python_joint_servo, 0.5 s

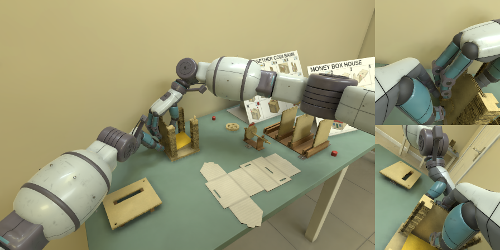R joints 119 13 -79 56 115 -70 -60, 883 117 89, -1 10 -99, -12 99 10, 25, tips 21 35 153, 29 80 154, 6 80 154. L joints 96 52 -65 100 56 -41 82, 877 151 44, 15 -69 -70, -97 -25 5, 10, tips 21 -37 153, 23 -82 155, 9 -54 89. Torso joints 278. Base. Camera 209 265 517, 81 -30 -51, -37 -93 -6
right.servo_j([2.077, 0.229, -1.370, 0.985, 2.005, -1.228, -1.048])
right.gripper.move(0.025)
right.move_thumb(0.021, 0.035, 0.153)
right.move_index(0.029, 0.080, 0.154)
right.move_middle(0.006, 0.080, 0.154)
left.servo_j([1.675, 0.908, -1.136, 1.746, 0.970, -0.723, 1.434])
left.gripper.move(0.010)
left.move_thumb(0.021, -0.037, 0.153)
left.move_index(0.023, -0.082, 0.155)
left.move_middle(0.009, -0.054, 0.089)
torso.move(0.278)
base.move(0.000, 0.000, 0.000)

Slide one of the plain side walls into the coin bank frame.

right.servo_j([2.155, 0.225, -1.356, 0.977, 2.036, -1.283, -1.004])
right.gripper.move(0.024)
right.move_thumb(0.021, 0.036, 0.153)
right.move_index(0.030, 0.080, 0.154)
left.servo_j([1.702, 0.950, -1.146, 1.750, 1.034, -0.714, 1.395])
left.move_index(0.023, -0.080, 0.155)
left.move_middle(0.009, -0.054, 0.092)
